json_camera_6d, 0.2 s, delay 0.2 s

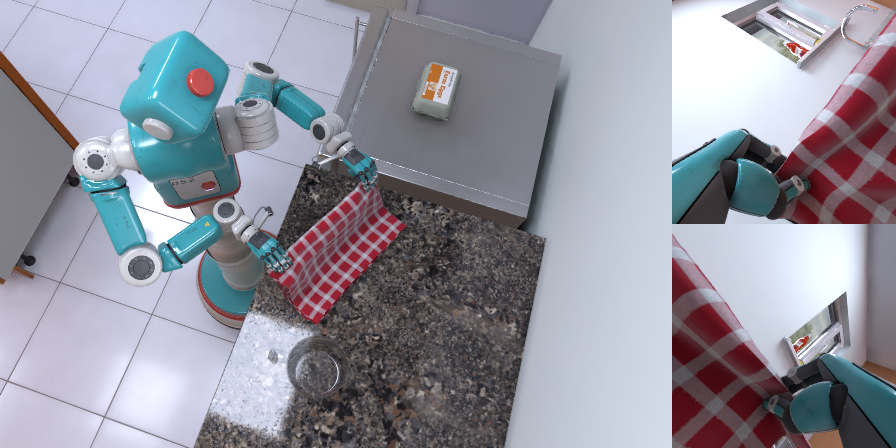R -102 83 1124, 59 72 35, 45 7 -89, 0, tips 10 22 82, 15 32 83, 2 32 83, -9 31 81, -18 30 72. L 72 -79 1191, 44 77 46, -47 -24 85, 0, tips 12 -17 81, 14 -27 81, 3 -25 81, -8 -28 81, -17 -30 72. Camera 2122, 3 -36 -93
{"right": {"position": [-0.102, 0.083, 1.124], "rotation": [0.670, -0.686, 0.284, 0.446, 0.066, -0.893], "gripper": 0.000, "thumb": [0.010, 0.022, 0.082], "index": [0.015, 0.032, 0.083], "middle": [0.002, 0.032, 0.083], "ring": [-0.009, 0.031, 0.081], "little": [-0.018, 0.030, 0.072]}, "left": {"position": [0.072, -0.079, 1.191], "rotation": [-0.768, 0.588, -0.254, -0.466, -0.240, 0.851], "gripper": 0.000, "thumb": [0.012, -0.017, 0.081], "index": [0.014, -0.027, 0.081], "middle": [0.003, -0.025, 0.081], "ring": [-0.008, -0.028, 0.081], "little": [-0.017, -0.030, 0.072]}}

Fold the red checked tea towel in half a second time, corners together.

{"right": {"position": [-0.057, 0.103, 1.076], "rotation": [0.656, -0.700, 0.283, 0.438, 0.047, -0.898], "gripper": 0.000, "thumb": [0.016, 0.058, 0.056], "index": [0.009, 0.009, 0.067], "middle": [0.004, 0.020, 0.076], "ring": [-0.008, 0.028, 0.080], "little": [-0.018, 0.030, 0.072]}, "left": {"position": [0.116, -0.061, 1.144], "rotation": [-0.755, 0.606, -0.251, -0.447, -0.196, 0.873], "gripper": 0.000, "thumb": [0.016, -0.051, 0.061], "index": [0.010, -0.010, 0.068], "middle": [0.004, -0.017, 0.076], "ring": [-0.008, -0.028, 0.081], "little": [-0.017, -0.030, 0.072]}}
